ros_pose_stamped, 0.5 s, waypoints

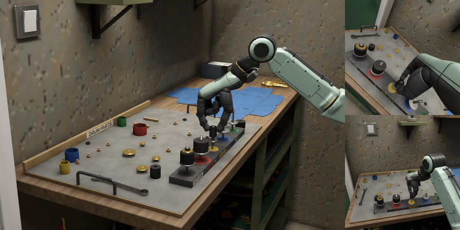R 429 152 103, -1 0 -100, 94 34 -1, 7, tips 20 38 148, 21 74 149, 8 54 76, -13 52 67. Base. Camera -164 1154 514, 57 -76 -31, -80 -60 1
pose: {position: {x: 0.4294, y: 0.1520, z: 0.1028}, orientation: {x: -0.573, y: -0.819, z: 0.004, w: 0.002}}
gripper: {position: 0.0068}
thumb: {thumb_x: 0.0195, thumb_y: 0.0380, thumb_z: 0.1478}
index: {index_x: 0.0210, index_y: 0.0742, index_z: 0.1494}
middle: {middle_x: 0.0084, middle_y: 0.0538, middle_z: 0.0762}
ring: {ring_x: -0.0134, ring_y: 0.0522, ring_z: 0.0672}
base: {forward: 0.0000, left: 0.0000, turn_left: 0.000}

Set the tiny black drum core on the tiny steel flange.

pose: {position: {x: 0.4294, y: 0.1520, z: 0.0930}, orientation: {x: -0.573, y: -0.819, z: 0.002, w: 0.001}}
gripper: {position: 0.0042}
thumb: {thumb_x: 0.0195, thumb_y: 0.0385, thumb_z: 0.1478}
index: {index_x: 0.0210, index_y: 0.0737, index_z: 0.1495}
middle: {middle_x: 0.0084, middle_y: 0.0538, middle_z: 0.0761}
ring: {ring_x: -0.0134, ring_y: 0.0523, ring_z: 0.0672}
base: {forward: 0.0002, left: 0.0000, turn_left: 0.000}
